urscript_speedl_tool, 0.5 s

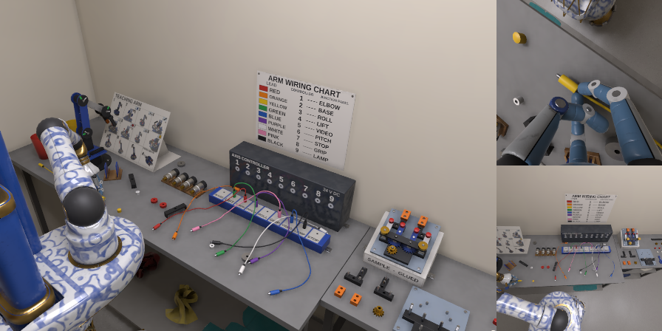R -639 1017 1381, 31 92 -21, -76 38 53, 14, tips 0 28 102, 8 2 144, -8 2 144. Base. Camera 1841, 0 53 85, 100 -1 0

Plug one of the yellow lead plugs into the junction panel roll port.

speedl(in_tool([0.001, -0.014, -0.034, 0.00, 0.00, 0.00]), a=5)
rq_move(229)
set_thumb([0.000, 0.000, 0.000])
set_index([-0.006, -0.010, -0.010])
set_middle([0.006, -0.010, -0.009])
set_base([0.000, 0.000, 0.000])
